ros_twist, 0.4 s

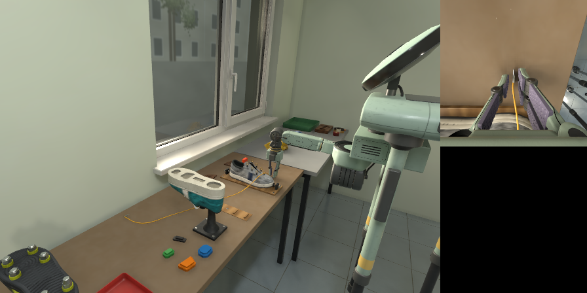R 640 -336 790, 0 -4 -100, -100 0 0, 18. Base. Camera 157 1003 1439, 51 -79 -33, -83 -55 3

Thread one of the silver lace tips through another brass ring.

twist: {linear: {x: 0.000, y: 0.025, z: 0.011}, angular: {x: 0.06, y: 0.00, z: 0.00}}
gripper: {position: 0.018}
cmd_vel: {linear: {x: 0.000, y: 0.000}, angular: {z: 0.000}}
